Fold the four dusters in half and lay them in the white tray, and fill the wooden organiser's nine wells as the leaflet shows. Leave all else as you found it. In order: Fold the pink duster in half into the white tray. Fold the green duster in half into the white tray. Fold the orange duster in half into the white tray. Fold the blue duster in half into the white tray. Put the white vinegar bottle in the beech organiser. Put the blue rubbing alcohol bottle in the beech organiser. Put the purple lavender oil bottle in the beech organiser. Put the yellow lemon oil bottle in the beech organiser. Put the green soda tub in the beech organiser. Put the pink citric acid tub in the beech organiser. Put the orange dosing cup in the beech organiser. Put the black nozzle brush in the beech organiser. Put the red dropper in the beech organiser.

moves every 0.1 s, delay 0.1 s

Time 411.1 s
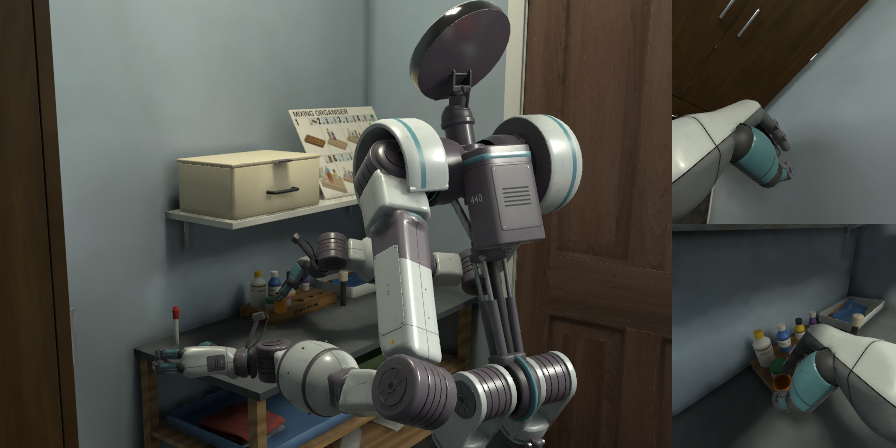C511 R464660787436577506509500600017t521531653i524581655m509556578e604640780 L406660663424517562564508576022t521463654i530420655m506421655e535640564

R525498534500499500500e533489514
R521499532500498500500e530489512
R515500530500497500500e524489511
R510501528500497500500t502509499i500491498e519490510
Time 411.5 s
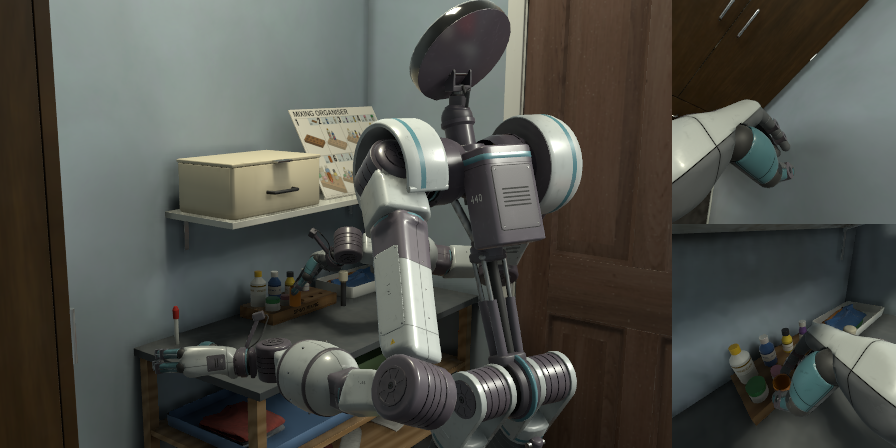C511 R473659800436577504507500600017t521531653i524581655m509556578e618636786 L406660663424517562564508576022t521463654i530420655m506421655e535640564

R508500528500497500500e516489510
R508500528500497500500e516489509
R509500528500497500500e515489509
R505501526500497500500e510491507
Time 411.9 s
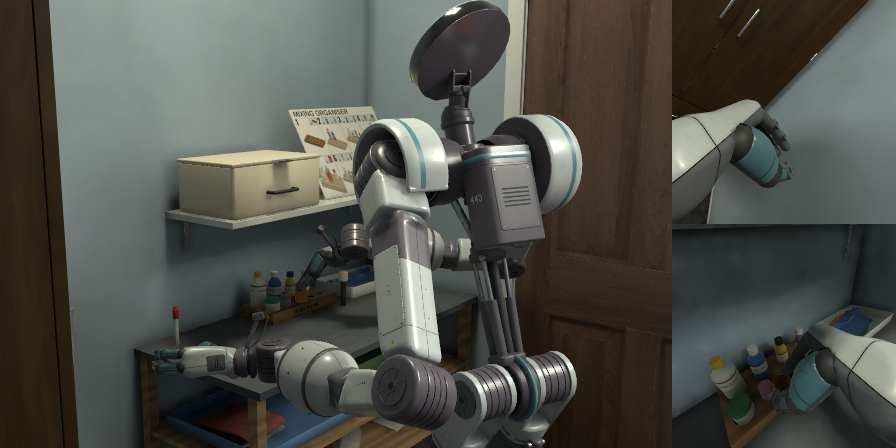C511 R477660812436577501502500600017t523531653i523580655m509556578e625631790 L405660663423517562564508577022t521463654i530420655m506421655e535640564

R496502522e500493505
R489502518500499500500e492495504
R487503517500499500500e490496503
R491504513e493498502
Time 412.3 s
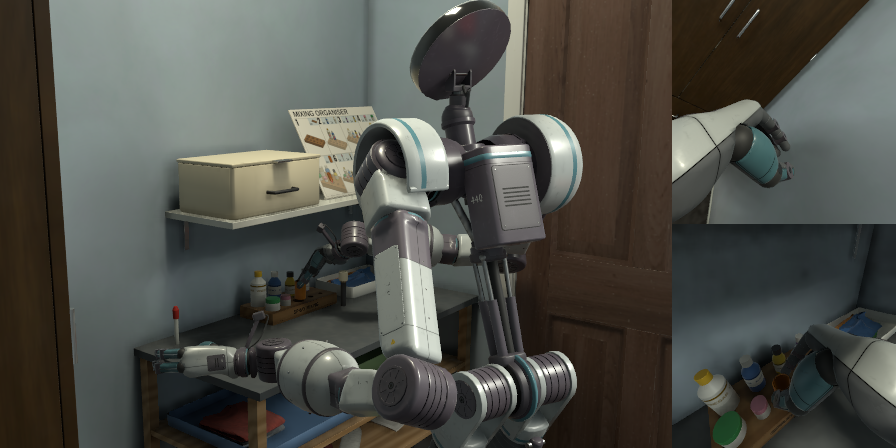C511 R475661821436577499499500600017t523531653i523580655m509556578e625628793 L406660663423517562564508577022t521463654i530420655m506421655e535640564

R496501506
hold
hold
R500499500
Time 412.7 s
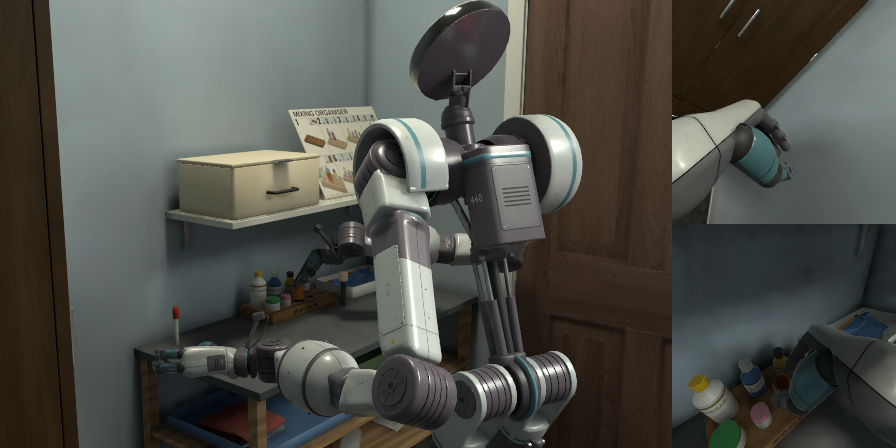C511 R473661824436577499499500600017t523531653i523580655m509556578e623628794 L406660663423517562564508577022t521463654i530420655m506421655e535640564

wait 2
R501500500
R502500501t500509498
R501501501
R500502500
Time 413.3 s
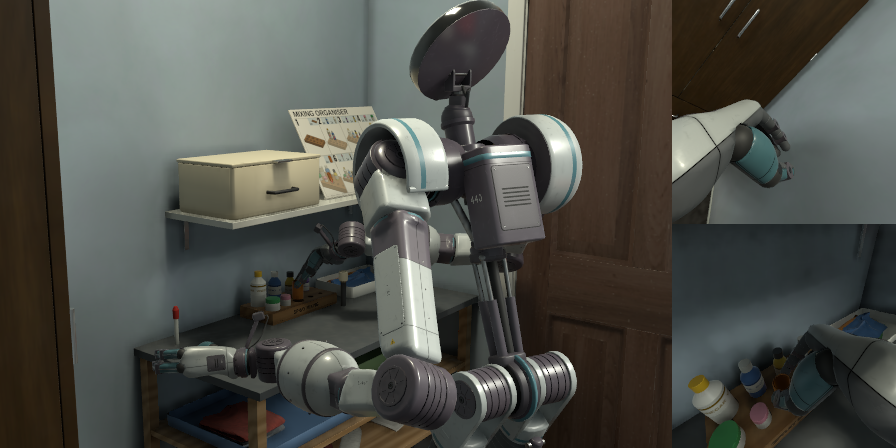C511 R473661824436577499499500600017t523531653i523580655m509556578e624627794 L406660663423517562564508577022t521463654i530420655m506421655e535640564

R500503500
R500503500
hold
R500502500
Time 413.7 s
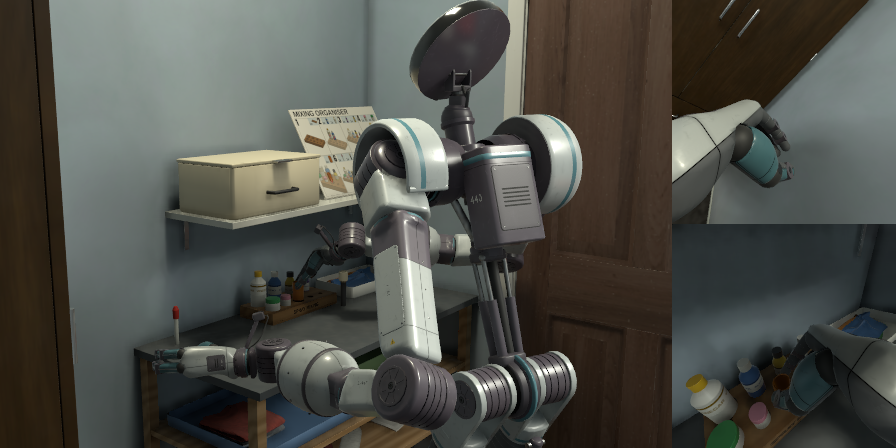C511 R473662824436577499499500600017t522531653i523581655m509556578e624628793 L406660663423517562564508577022t521463654i530420655m506421655e535640564

R500502500
R500502500
R500502500
hold
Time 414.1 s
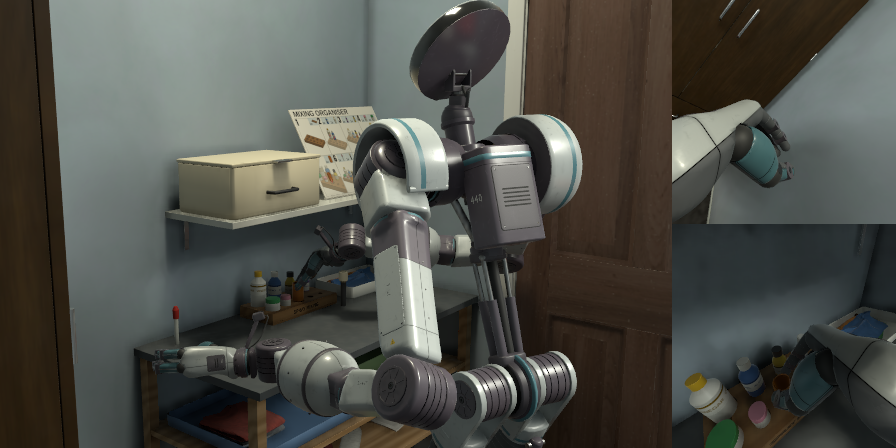C511 R473663824436577499499500600017t522531653i523581655m509556578e624628793 L406660663423517562564508577022t521463654i530420655m506421655e535640564

R500502500
R500502500
R500502500
R500502500
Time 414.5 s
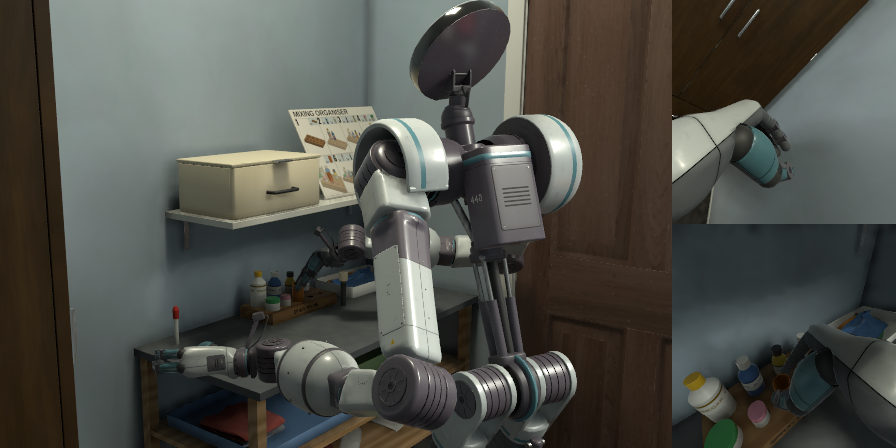C511 R473664824436577499499500600017t522531653i523581655m509556578e624629793 L406660663423517562564508577022t521463654i530420655m506421655e535640564

R500503500
R500504500t499509498
R500504500
R500504500
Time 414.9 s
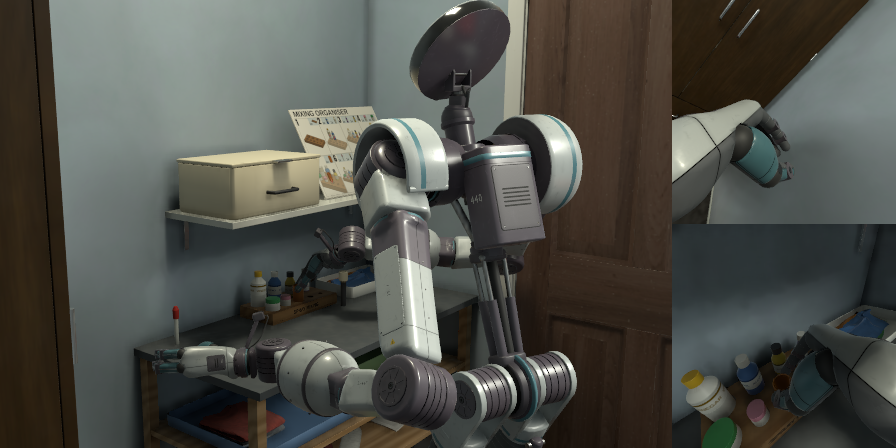C511 R473665824436577499499500600017t522531653i523581655m509556578e624629792 L406660663423517562564508577022t521463654i530420655m506421655e535640564

R500504500
R500504500
R500504500
R500504500
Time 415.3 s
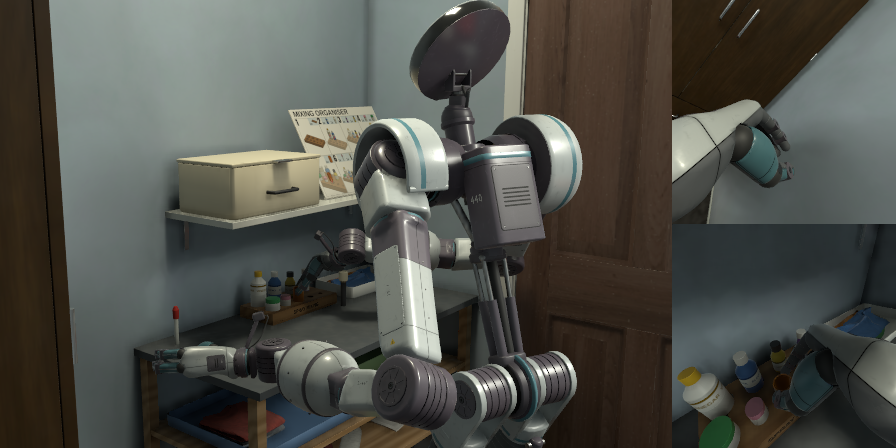C511 R473667824436577499499500600017t521531653i523581655m509556578e624630792 L406660663423517562564508577022t521463654i530420655m506421655e535640564

R500503500
R500503500
R500503500
R500503500
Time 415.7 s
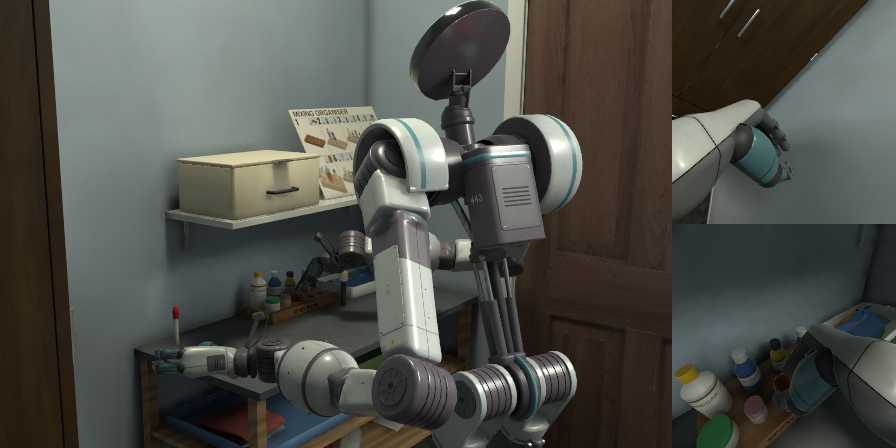C511 R473668824436577499499500600017t521531653i523581655m509556578e624631791 L406660663423517562564508577022t521463654i530420655m506421655e535640564

R500502500
R500502500
R500502500e501498502
R500502500
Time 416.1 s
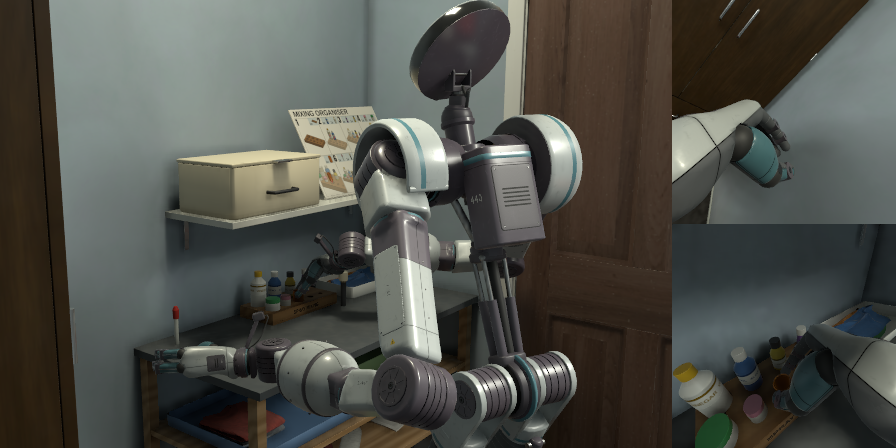C511 R473669824436577499499500600017t521531653i523581655m509556578e624631791 L406660663423517562564508577022t521463654i530420655m506421655e535640564

hold
R500501500
R500502500
hold
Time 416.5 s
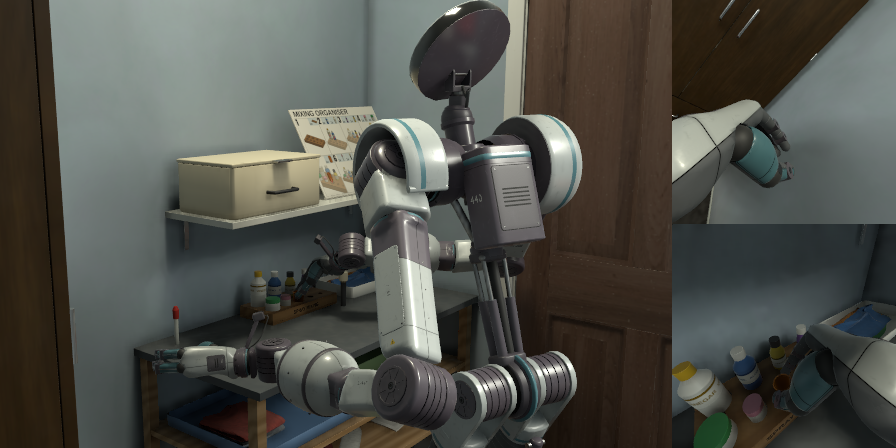C511 R473670824436577499499500600017t521531653i523581655m509556578e624631791 L406660663423517562564508577022t521463654i530420655m506421655e535640564

R500501500
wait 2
Rt501505499i501495499
R500501500t499500500i500499500
Rt500499500i500501500
hold
Rt500499500i500501500
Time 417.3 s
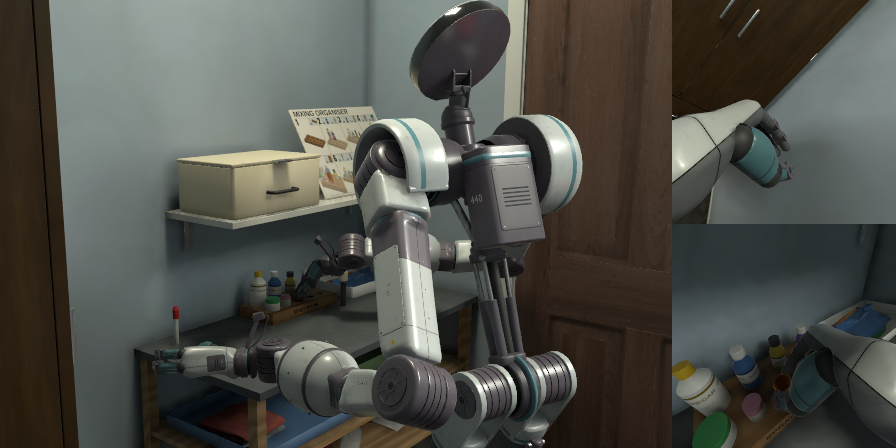C511 R474670824436577499499500600019t521529653i523582655m509556578e624631791 L406660663423517562564508577022t521463654i530420655m506421655e535640564

Rt500499500i500501500
Rt500495500i499505500m500500501
Rt500493500i499509499m500499506
Rt500495500m500499507
Rt500499500m500500507
